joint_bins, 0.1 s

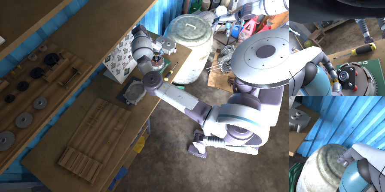R joints 62 140 -78 133 66 -11 48, 299 -653 152, -1 0 -100, 94 -35 0, 119, tips 21 -14 152, 30 130 154, 6 130 155. L joints 107 -8 -85 48 116 -98 -103, 689 -258 88, -1 -2 -100, 95 32 -1, 2, tips 27 -42 132, 27 -74 135, 9 -55 79. Torso joints 447. Base. Camera 324 556 1185, 23 -37 -90, -89 -44 -5

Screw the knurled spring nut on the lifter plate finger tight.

128 128 128 128 128 127 128 255 128 128 128 128 128 128 128 128 128 128 128 127 129 127 127 128 0 128 128 128 128 128 128 128 128 128 128 128 128 128
